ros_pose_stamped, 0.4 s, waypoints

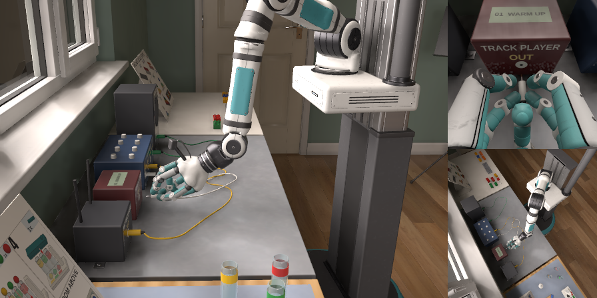R 622 221 789, 80 -11 -59, -55 -52 -65, 23, tips 0 -26 147, 23 -8 147, 8 8 145, 12 -17 93, -9 -3 144. Base. Camera 625 1409 1357, -14 -93 -35, -99 14 1
pose: {position: {x: 0.6220, y: 0.2206, z: 0.7887}, orientation: {x: -0.767, y: 0.456, z: -0.416, w: 0.178}}
gripper: {position: 0.0229}
thumb: {thumb_x: 0.0000, thumb_y: -0.0264, thumb_z: 0.1467}
index: {index_x: 0.0230, index_y: -0.0075, index_z: 0.1467}
middle: {middle_x: 0.0079, middle_y: 0.0078, middle_z: 0.1448}
ring: {ring_x: 0.0121, ring_y: -0.0168, ring_z: 0.0930}
little: {little_x: -0.0093, little_y: -0.0031, little_z: 0.1444}
base: {forward: 0.0000, left: 0.0000, turn_left: 0.000}

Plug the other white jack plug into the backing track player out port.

pose: {position: {x: 0.6286, y: 0.2203, z: 0.7872}, orientation: {x: -0.765, y: 0.460, z: -0.415, w: 0.177}}
gripper: {position: 0.0073}
index: {index_x: 0.0229, index_y: -0.0075, index_z: 0.1468}
middle: {middle_x: -0.0035, middle_y: -0.0022, middle_z: 0.1356}
little: {little_x: 0.0036, little_y: 0.0042, little_z: 0.1353}
base: {forward: 0.0001, left: 0.0000, turn_left: 0.000}
